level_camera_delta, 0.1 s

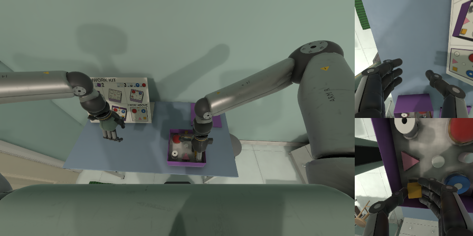R 107 633 201, 4 98 -18, 5 18 98, 25, tips 0 -20 144, 23 17 145, 0 23 147, -23 18 146. L -299 564 291, 1 100 0, 21 0 98, 49, tips 0 34 145, 23 -33 146, 0 -33 147, -23 -33 147. Base. Head 0 56. Camera 1502, 0 83 56, 100 0 0

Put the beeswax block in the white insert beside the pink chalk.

R500502500500500500485t500506498i500500500m500490497r500498499 L500500500500500500501t500500500i500500500m500500500r500501500 B500500500
